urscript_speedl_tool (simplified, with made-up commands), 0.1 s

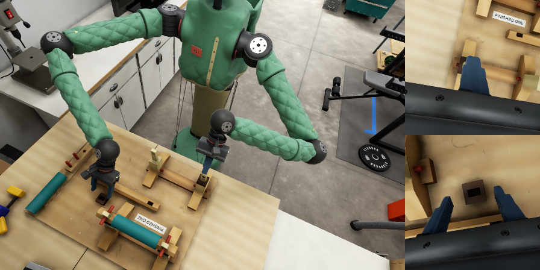R -332 940 321, -22 85 -47, -92 -1 40, 66. L 87 776 361, -20 84 -50, -92 1 38, 0. Base. Camera 1018, 8 83 56, 100 -10 0

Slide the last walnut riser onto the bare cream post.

right: speedl(in_tool([-0.043, 0.004, 0.088, 0.09, 0.03, 0.06]), a=5)
right: rq_move(102)
left: speedl(in_tool([0.000, 0.000, 0.000, 0.00, 0.00, 0.00]), a=5)
left: rq_move(255)
set_base([0.000, 0.000, 0.00])
